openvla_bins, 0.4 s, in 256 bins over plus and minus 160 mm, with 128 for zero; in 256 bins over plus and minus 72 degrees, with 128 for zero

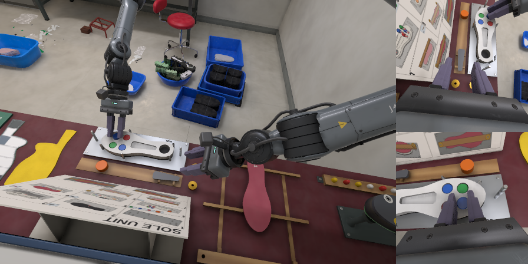R -293 7 687, -11 99 11, -99 -11 -5, 24. L -26 85 529, -75 26 60, 20 -78 59, 40. Base. Camera 646, 10 -58 -81

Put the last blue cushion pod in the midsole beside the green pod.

128 128 128 128 128 128 94 128 128 128 128 128 128 109 128 128 128
